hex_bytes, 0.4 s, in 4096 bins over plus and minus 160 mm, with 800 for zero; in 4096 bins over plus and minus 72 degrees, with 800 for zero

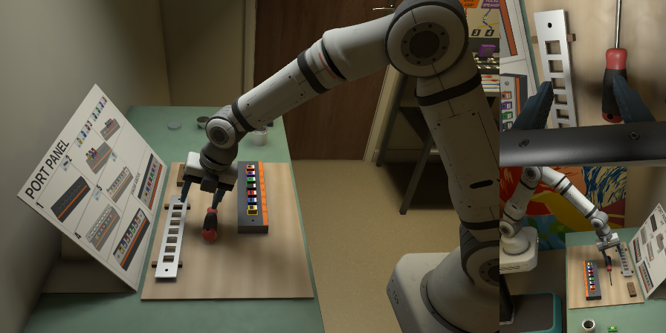R -100 591 649, -31 95 9, 95 30 4, 64. Base. Camera 674, 2 60 80, 100 -3 0

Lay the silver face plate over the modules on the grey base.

5D567B8708898298056B6800800800
